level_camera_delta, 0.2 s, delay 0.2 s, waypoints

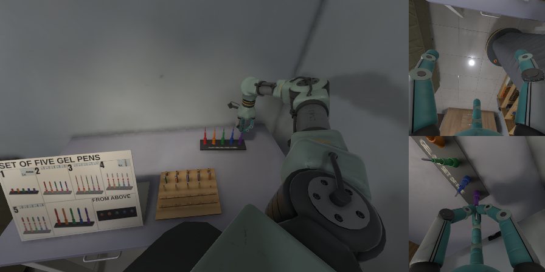R 207 551 663, 0 100 0, 89 0 45, 3, tips 0 -10 146, 8 4 146, -8 4 147. L -427 298 -37, -1 100 0, 71 1 70, 142, tips 0 82 147, 71 -41 147, -71 -41 147. Base. Head -45 42. Camera 668, 0 67 74, 100 0 0

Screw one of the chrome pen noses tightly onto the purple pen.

R498500500500371500498t500514492i485491490m516488488 L500500500500499500500 B500500500 E501500
